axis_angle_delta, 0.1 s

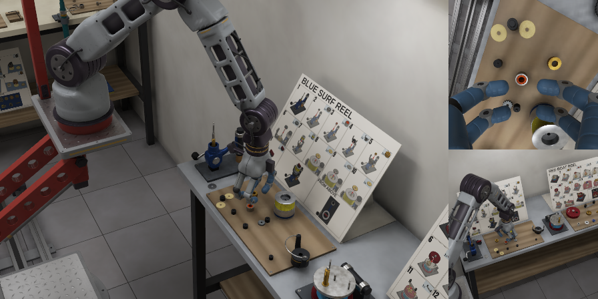R 563 -448 54, -1 1 -100, 90 44 0, 32, tips 18 -24 131, 18 24 131, -18 24 131, -18 -24 131. Base. Camera -119 -1538 1105, 39 72 -58, 88 -47 1

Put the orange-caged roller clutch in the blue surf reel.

position: 0.0 -1.0 -2.0; rotation: -0.32 -0.10 -0.94 2.1; gripper: 3.2; thumb: 0.0 0.1 0.0; index: 0.0 0.0 0.0; middle: 0.0 0.0 0.0; ring: 0.0 0.0 0.0
